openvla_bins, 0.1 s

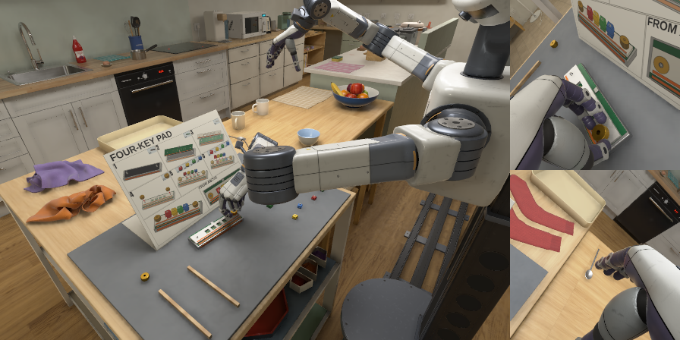R 100 -369 1025, 3 85 53, -83 -28 49, 96, tips 15 -12 123, 21 106 124, 4 106 125, -13 107 122, -28 104 102. L -67 126 907, 2 84 54, 82 -33 48, 19, tips 16 -30 123, 24 -63 125, 6 -64 125, -10 -43 56, -22 -42 51. Base. Camera 633, -3 -85 -53

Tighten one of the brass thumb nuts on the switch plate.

128 128 128 128 128 128 255 128 128 128 128 128 128 128 128 128 128 128 128 128 128 128 128 128 128 127 93 106 45 129 127 128 128 128 128 128 128 128 128 128 128 128 128 128 128 128 128
